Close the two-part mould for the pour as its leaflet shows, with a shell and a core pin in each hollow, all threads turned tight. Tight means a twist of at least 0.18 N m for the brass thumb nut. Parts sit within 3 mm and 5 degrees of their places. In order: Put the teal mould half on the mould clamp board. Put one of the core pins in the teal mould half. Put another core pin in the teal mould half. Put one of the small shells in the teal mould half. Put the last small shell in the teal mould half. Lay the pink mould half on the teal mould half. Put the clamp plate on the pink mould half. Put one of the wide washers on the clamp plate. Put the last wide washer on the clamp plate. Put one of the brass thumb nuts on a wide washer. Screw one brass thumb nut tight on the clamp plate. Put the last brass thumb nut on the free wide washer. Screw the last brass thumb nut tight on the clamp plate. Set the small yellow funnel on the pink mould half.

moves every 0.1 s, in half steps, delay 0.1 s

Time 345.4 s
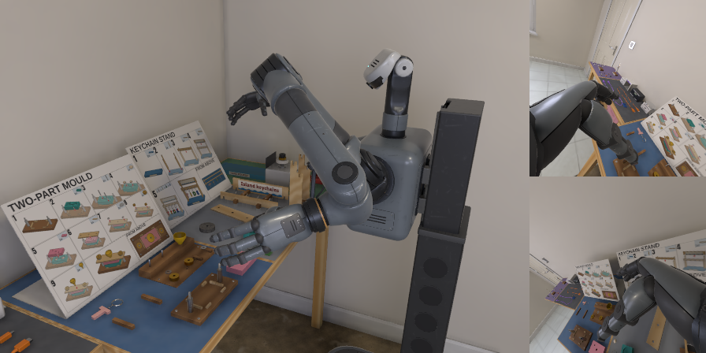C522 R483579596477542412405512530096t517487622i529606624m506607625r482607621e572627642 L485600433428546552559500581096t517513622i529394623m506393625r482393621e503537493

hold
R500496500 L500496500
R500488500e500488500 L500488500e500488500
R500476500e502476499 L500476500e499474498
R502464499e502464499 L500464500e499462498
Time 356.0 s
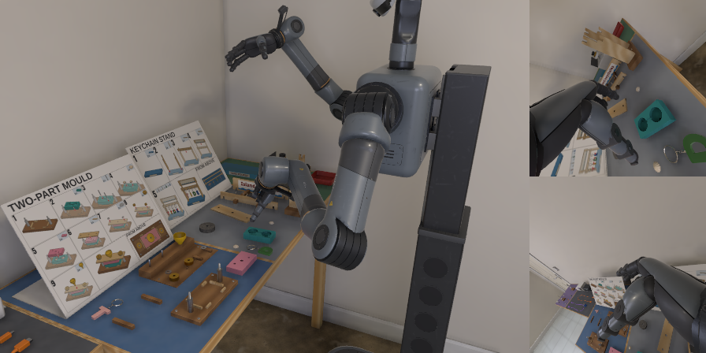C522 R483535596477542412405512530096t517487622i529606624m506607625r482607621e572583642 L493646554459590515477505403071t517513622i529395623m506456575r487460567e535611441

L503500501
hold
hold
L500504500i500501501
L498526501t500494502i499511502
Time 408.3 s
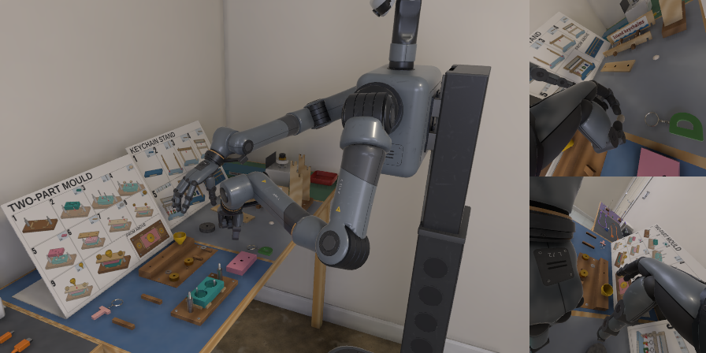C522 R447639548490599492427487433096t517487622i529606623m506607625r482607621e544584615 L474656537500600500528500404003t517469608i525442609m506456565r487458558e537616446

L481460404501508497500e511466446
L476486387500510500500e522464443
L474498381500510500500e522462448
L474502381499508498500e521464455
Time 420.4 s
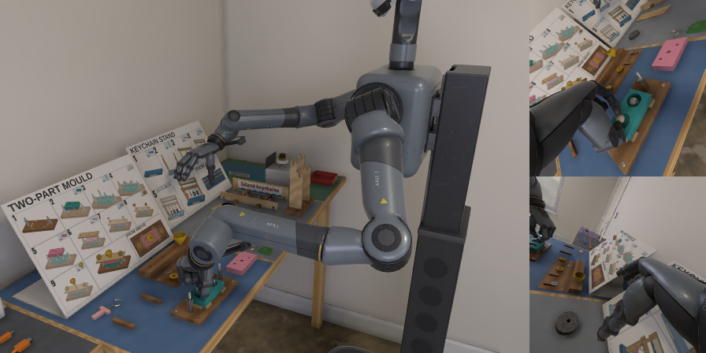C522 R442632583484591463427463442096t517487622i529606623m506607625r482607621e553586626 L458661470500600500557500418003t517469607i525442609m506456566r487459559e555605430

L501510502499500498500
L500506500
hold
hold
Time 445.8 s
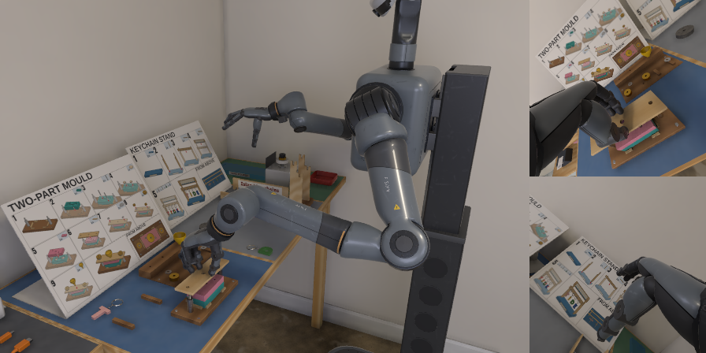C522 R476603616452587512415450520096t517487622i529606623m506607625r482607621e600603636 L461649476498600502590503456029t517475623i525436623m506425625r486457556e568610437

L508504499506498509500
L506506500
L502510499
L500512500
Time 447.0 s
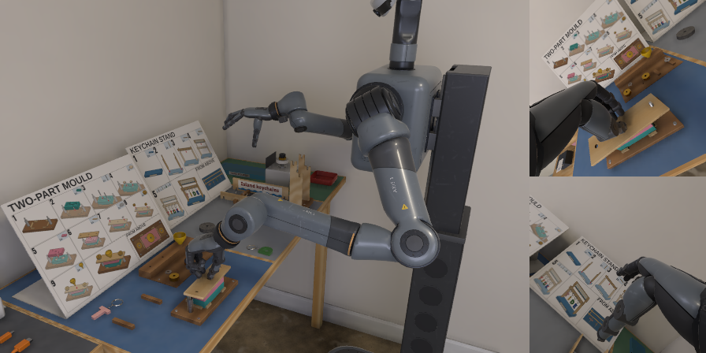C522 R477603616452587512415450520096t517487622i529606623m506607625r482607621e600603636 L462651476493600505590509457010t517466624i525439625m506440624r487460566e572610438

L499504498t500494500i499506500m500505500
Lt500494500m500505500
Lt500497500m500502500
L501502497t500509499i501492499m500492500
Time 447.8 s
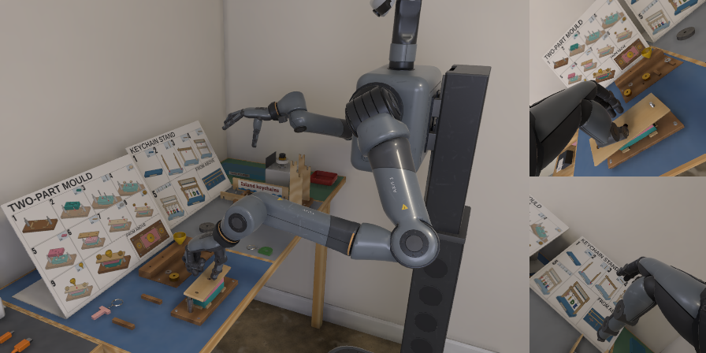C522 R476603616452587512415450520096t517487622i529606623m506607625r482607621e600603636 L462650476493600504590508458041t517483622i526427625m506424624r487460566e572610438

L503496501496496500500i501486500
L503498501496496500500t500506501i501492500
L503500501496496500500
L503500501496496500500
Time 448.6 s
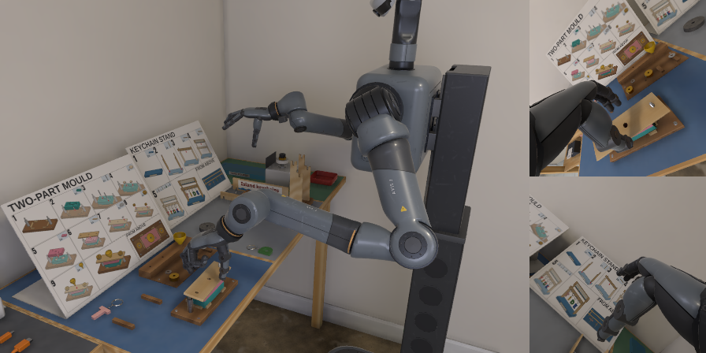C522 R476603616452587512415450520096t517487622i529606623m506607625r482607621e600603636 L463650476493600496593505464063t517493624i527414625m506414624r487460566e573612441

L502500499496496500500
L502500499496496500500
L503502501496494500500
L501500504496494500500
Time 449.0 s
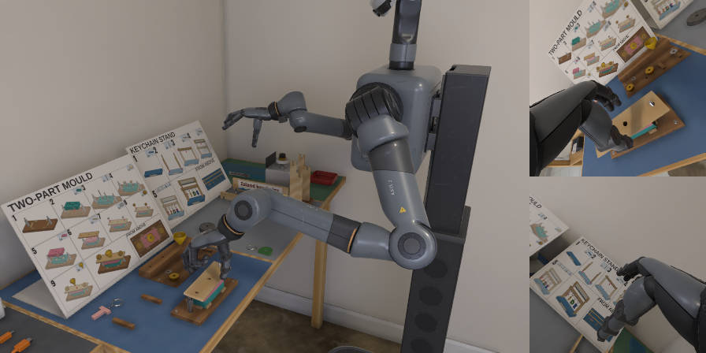C522 R476603616452587512415450520096t517487622i529606623m506607625r482607621e600603636 L463650476494600493594504467063t517493624i527414625m506414624r487460566e573613443

L503500501494496500500
hold
hold
hold
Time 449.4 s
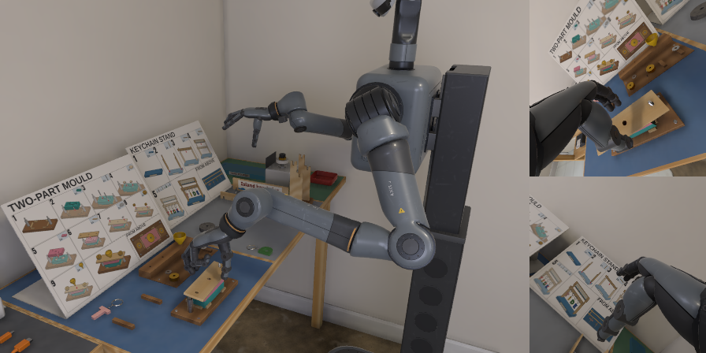C522 R476603616452587512415450520096t517487622i529606623m506607625r482607621e600603636 L463650476494599490595503469063t517493624i527414625m506414624r487460566e573614444

L500502500501500504500
L502506499503500507500
L504508499504500509500
L504506499504502511500
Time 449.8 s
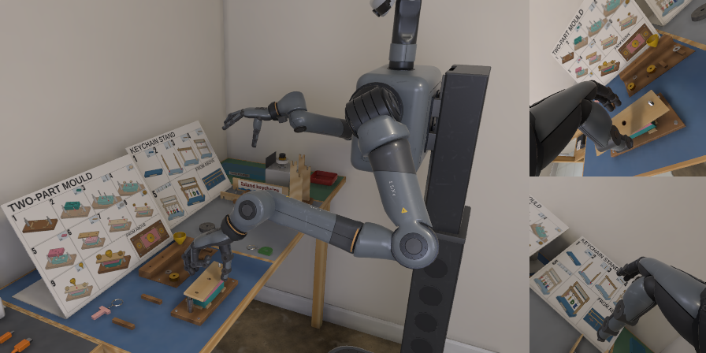C522 R476603616452587512415450520096t517487622i529606623m506607625r482607621e600603636 L464651476489599492595508469063t517493624i527414625m506414624r487460566e576613445

L504506499504502511500
L504508499504500511500
L502508499504500509500
L499510498
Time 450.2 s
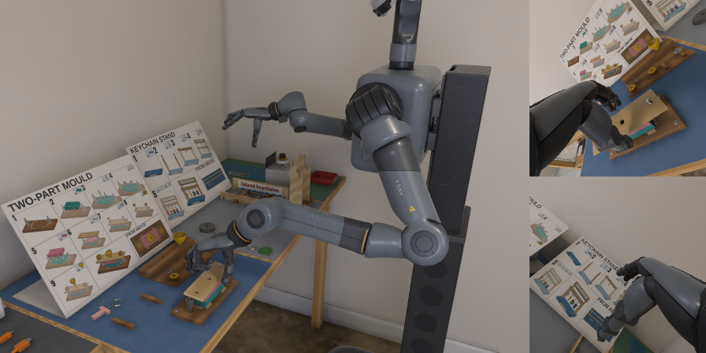C522 R476603616452587512415450520096t517487622i529606623m506607625r482607621e600603636 L464653475481598495594517469063t517493624i527414625m506414624r487460566e581612447

L499512498
L499510498
L500506500
L500502500
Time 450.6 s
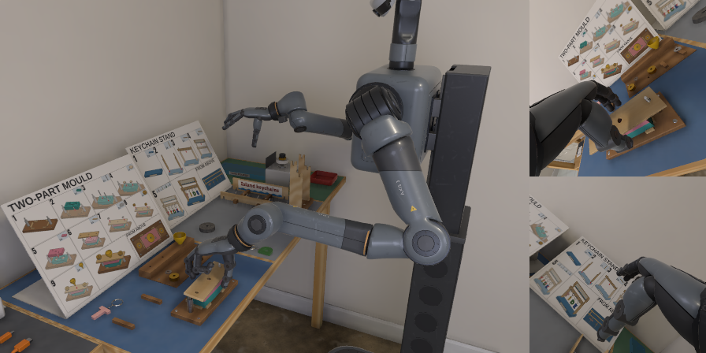C522 R476603616452587512415450520096t517487622i529606623m506607625r482607621e600603636 L464655475481598495594517469063t517493624i527414625m506414624r487460566e581613447

L500500500501500502500
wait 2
Lt500497500i500502500m500502500
Lt500494500i500505500m500505500
Lt500494500
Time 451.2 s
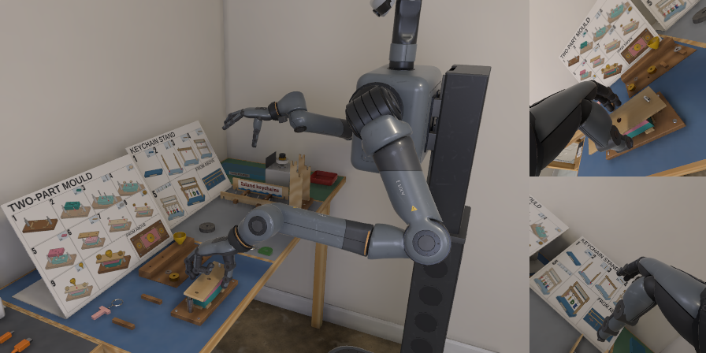C522 R476603616452587512415450520096t517487622i529606623m506607625r482607621e600603636 L464655475480598496593518469061t517492624i527415625m506415624r487460566e582613447

Lt500495500i500505500m500505500
Lt500496500i500505500m500505500
Lt500496500i500505500m500505500
Lt500496500i500505500m500504500
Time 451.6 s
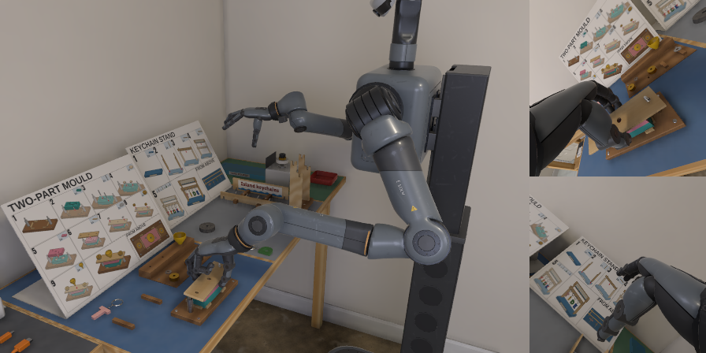C522 R476603616452587512415450520096t517487622i529606623m506607625r482607621e600603636 L464655475480598496593518469049t517486624i526421625m506421624r487460566e582613447

Lt500499500i500501500m500500501
Lt500493499i500503499m500502499r500500499
Lt501486498i500505499m500505498r500500497
Lt501484498i499507499m500507498
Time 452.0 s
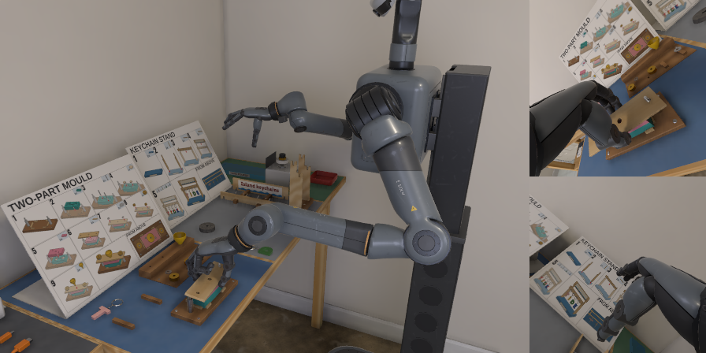C522 R476603616452587512415450520096t517487622i529606623m506607625r482607621e600603636 L464655475480598496593518469047t517485624i526422624m506422624r487460566e582613447

Lt501484498i499509500m500508499r500500497
Li499509499r500500497
hold
Lm500508498r500500497
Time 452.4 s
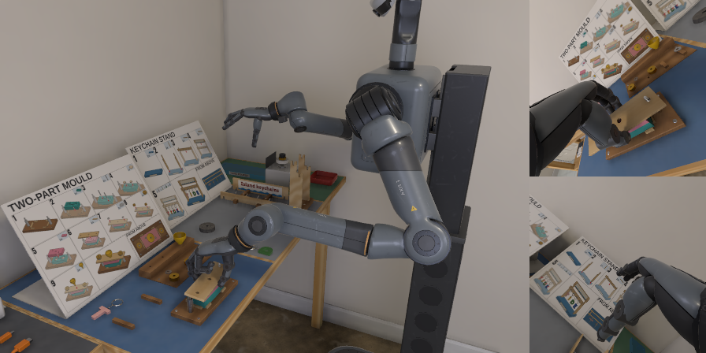C522 R476603616452587512415450520096t517487622i529606623m506607625r482607621e600603636 L464655475480598496593518469045t517484624i526423625m506423625r487460562e582613447

hold
L497496499500504496500r500499497
L494492500501506491500
L492490501502508488500
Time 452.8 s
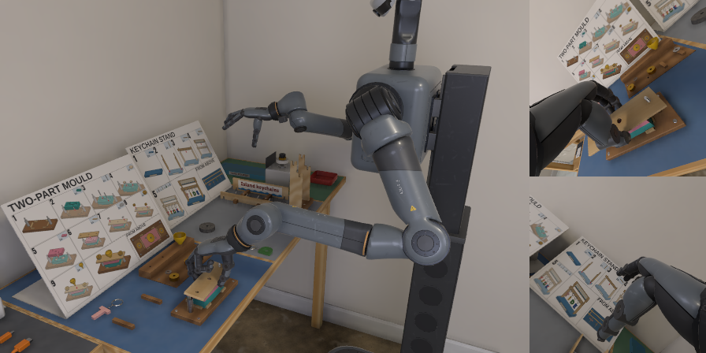C522 R476603616452587512415450520096t517487622i529606623m506607625r482607621e600603636 L463654475483599496593515467045t517485624i526423625m506423624r487459558e579612444

L492492501503508486500r500499498
L492492501503508486500
L492492501503508486500
L492492501501510487500
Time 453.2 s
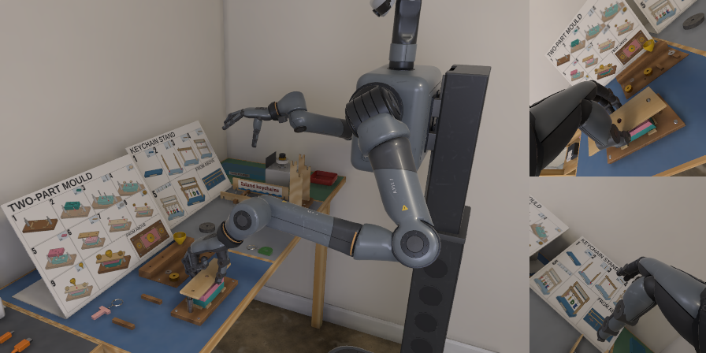C522 R476603616452587512415450520096t517487622i529606623m506607625r482607621e600603636 L462653476494600499592505461045t517485624i526423625m506423624r487458556e571610438

L492492501502510488500
L494494502503506490500
hold
L500498500
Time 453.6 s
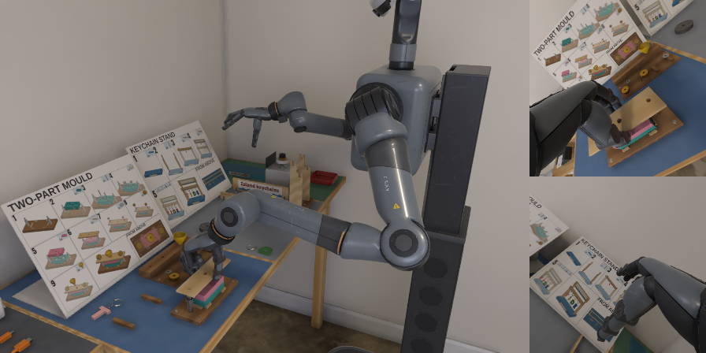C522 R476603616452587512415450520096t517487622i529606623m506607625r482607621e600603636 L461651476501600500590500456045t517485624i526423625m506423624r487458556e566609435

hold
hold
L500504500
L502508499499500503500
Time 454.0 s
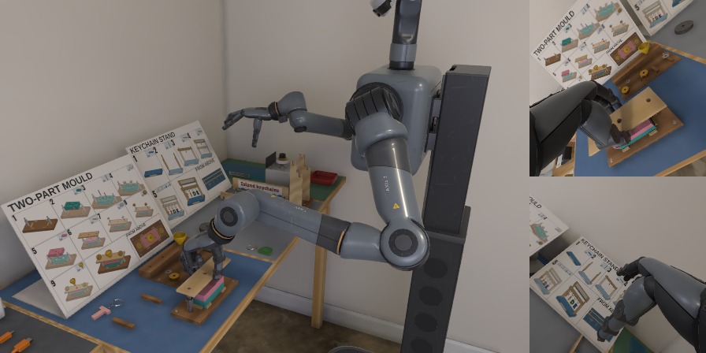C522 R476603616452587512415450520096t517487622i529606623m506607625r482607621e600603636 L461652476500600500590500457045t517485624i526423625m506423624r487458556e566609435

L502510499
L502510499501500502500
L500512500
L500512500
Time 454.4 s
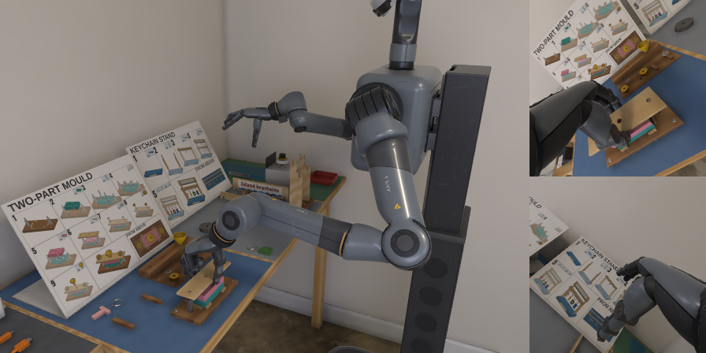C522 R476603616452587512415450520096t517487622i529606623m506607625r482607621e600603636 L461654476499600500590501457045t517485624i526423625m506423624r487458556e567609435

L500510500
L500510500
L500510500
L500506500
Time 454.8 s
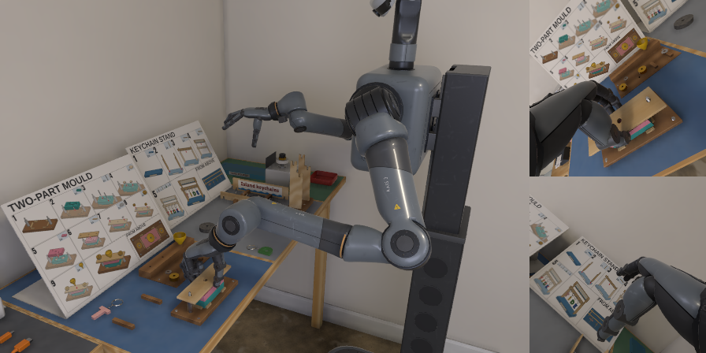C522 R476603616452587512415450520096t517487622i529606623m506607625r482607621e600603636 L461656476499600500590501457045t517485624i526423625m506423624r487458556e567610436

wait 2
Lt501490499i500505500m500505499
Lt500498500i500501500m500501500
Lt500501500i500499500m500499500
Lt500501500i500499500m500498500
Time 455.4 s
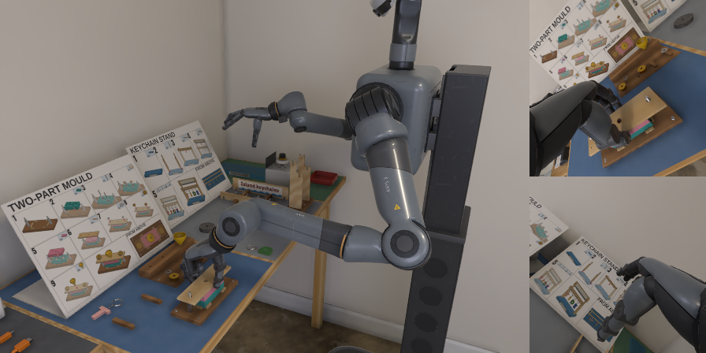C522 R476603616452587512415450520096t517487622i529606623m506607625r482607621e600603636 L461657476499600500590501457047t517486624i526422625m506422625r487458556e567610436

Lt500502500i500498500m500498500
Lt500502500i500497500m500497500
Lt500505500i501495500m500495500r500501503
Lt500504500m500496500r500501505
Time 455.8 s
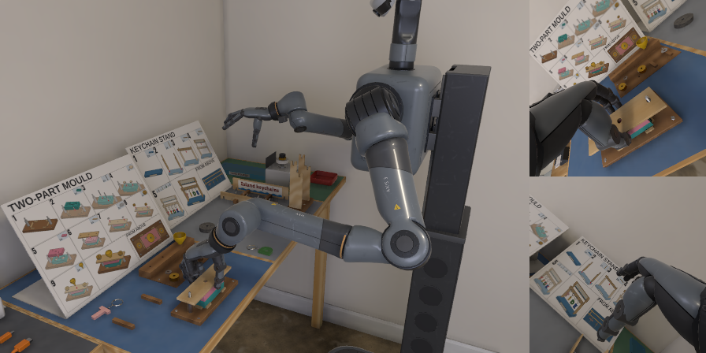C522 R476603616452587512415450520096t517487622i529606623m506607625r482607621e600603636 L461657476499600500590501457052t517488624i527420625m506419625r487458556e567610436

Lt500502500r500501505
Lr500501506
Lr500501505
Lr500500504
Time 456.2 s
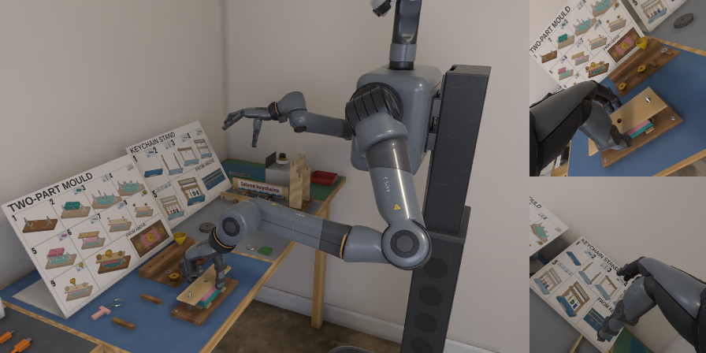C522 R476603616452587512415450520096t517487622i529606623m506607625r482607621e600603636 L461657476499600500590501457058t516491624i527416625m506416625r487460564e567610436

hold
Lr500500501
Lr500500501
L500492500
L500472500
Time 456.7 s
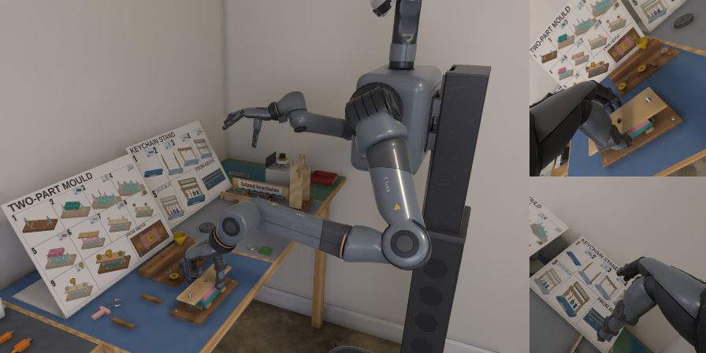C522 R476603616452587512415450520096t517487622i529606623m506607625r482607621e600603636 L461656476499600500590501457058t516491624i527416625m506416625r487460567e567609436

L500456500
L501450502
L501456502
L500476500
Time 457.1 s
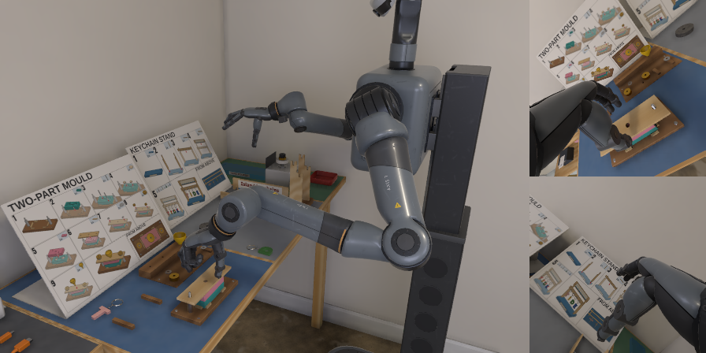C522 R476603616452587512415450520096t517487622i529606623m506607625r482607621e600603636 L461647476499600500590501457058t516491624i527416625m506416625r487460567e567608434

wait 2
Li500499500
Lt500504501i500495501m500508498
Lt500511500i501487501m500523486
Lt501518499i502482499m500537464
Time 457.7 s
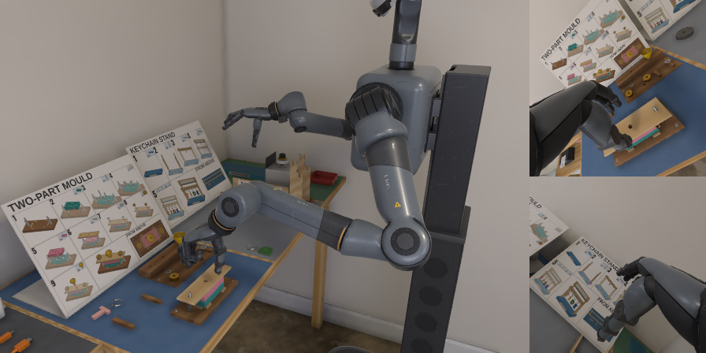C522 R476603616452587512415450520096t517487622i529606623m506607625r482607621e600603636 L461646476499600500590501457060t516493624i527413626m506421623r487460567e566608434

Lt501518498i502485498m500530457
Lm500515470
hold
Lm500501494
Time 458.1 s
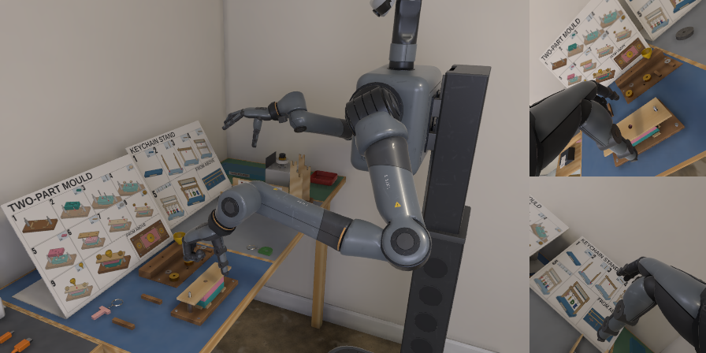C522 R476603616452587512415450520096t517487622i529606623m506607625r482607621e600603636 L461646476499600500590501457069t517511622i529395624m506455581r487460567e566608434

hold
hold
L497506520500510500500t500490501i500504501
L493512542500520500500t499484501i499510501
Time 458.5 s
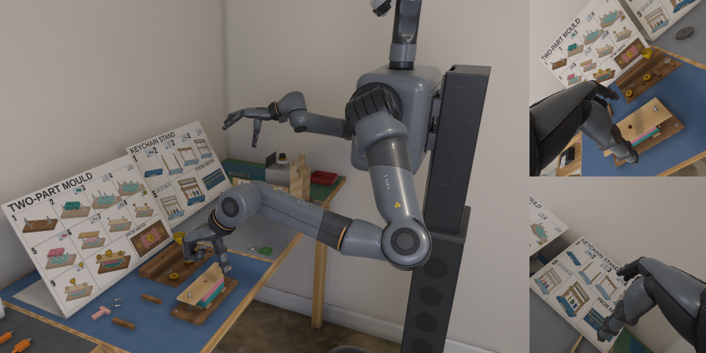C522 R476603616452587512415450520096t517487622i529606623m506607625r482607621e600603636 L461646476499600500590501456070t517512622i529395624m506456576r487460567e565608433

L489514548500524500500t500483497i499511501
L489514548500526500500t500486490i499512497
L492514549500524500500t500487485i499511492
L492514549500524500500t500489488i499512487
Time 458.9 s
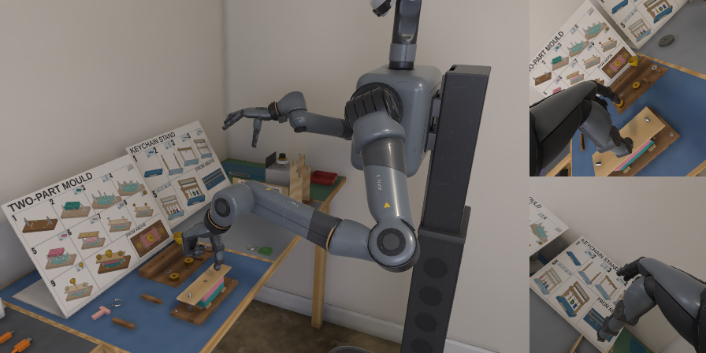C522 R476603616452587512415450520096t517487622i529606623m506607625r482607621e600603636 L459649487499600500580501440041t517491617i527411624m506456575r487460567e557608433

L492514549500524500500t500490493i499511487
L491514547500524500500t500490498i499511492
L491514547502524499500t500489499i499510496
L491514547502524499500t500495500i499510499
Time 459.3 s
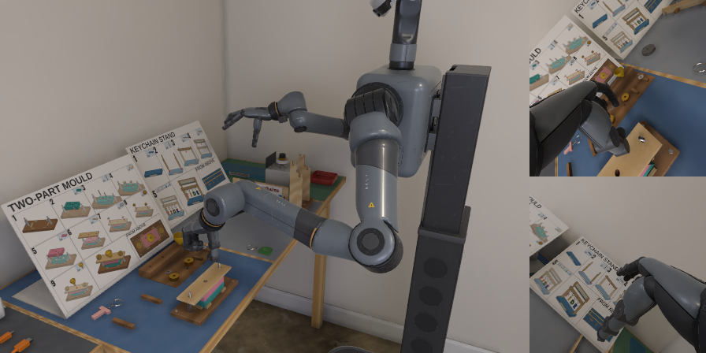C522 R476603616452587512415450520096t517487622i529606623m506607625r482607621e600603636 L457652497499600500567500426021t517478608i526426610m506456575r487460567e548608434

L492514549500524500500t500500499i499505500
L490514549500524500500t500501500i500505500
L490514549499524498500t500501500i500503500
L492514549500524500500t500498501i500503500
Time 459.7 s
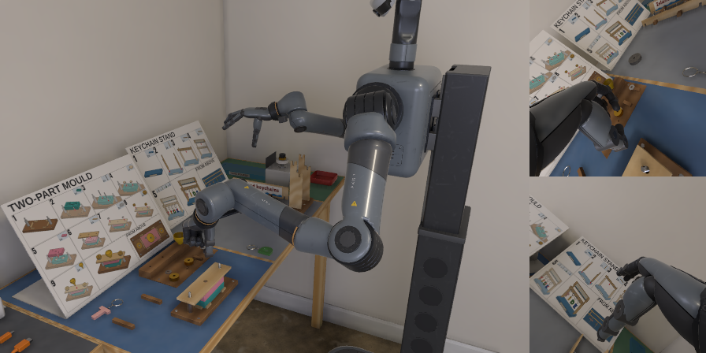C522 R476603616452587512415450520096t517487622i529606623m506607625r482607621e600603636 L455656508500600500552500415014t517475607i526434609m506456575r487460567e538609437

L491514547500524500500t500498500i500501500
L491514547502524499500t501497499i500504498m500500499r500500499
L491512547502524499500t500499500i500501500r500501500
L492514549500524500500t500498499i500502499r500500499
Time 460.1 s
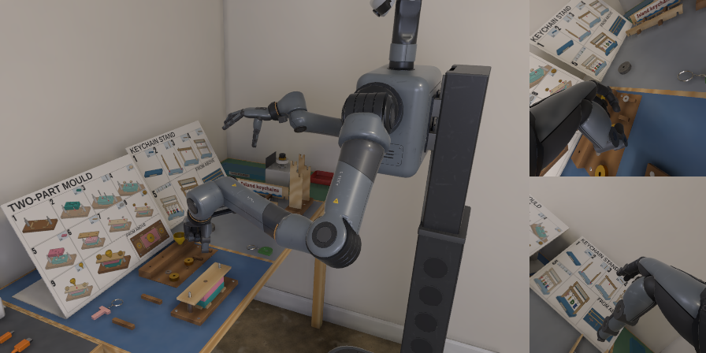C522 R476603616452587512415450520096t517487622i529606623m506607625r482607621e600603636 L453659519500600500536500407009t518473607i525437608m506456575r487460566e528609442

L492514549500524500500t499499500i500498501r500500501
L492514549500524500500t500499500
L492516544500522500500
L493518537500520500500
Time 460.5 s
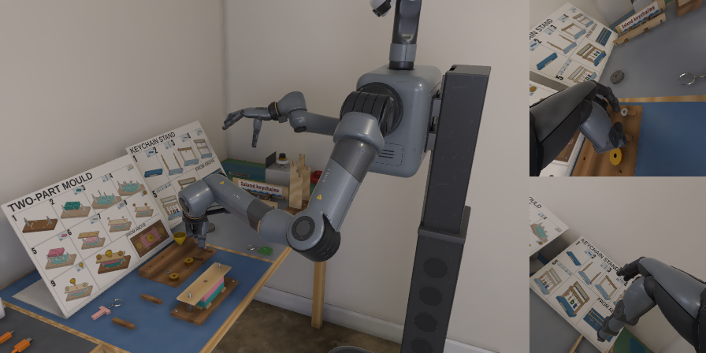C522 R476603616452587512415450520096t517487622i529606623m506607625r482607621e600603636 L451662529500600500518500402009t517471607i526436609m506456575r487460567e519610449

L496520521
L499520507502504499500
L500512500
L502504499
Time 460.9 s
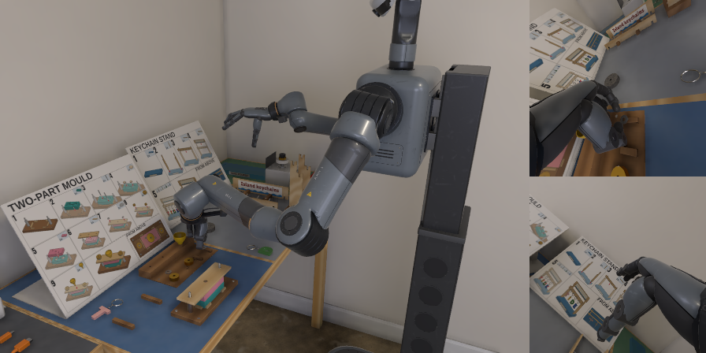C522 R476603616452587512415450520096t517487622i529606623m506607625r482607621e600603636 L450666533501600500510500401009t517471607i526436609m506456575r487460567e517610452

hold
hold
hold
L500504500
L500508500498500501500
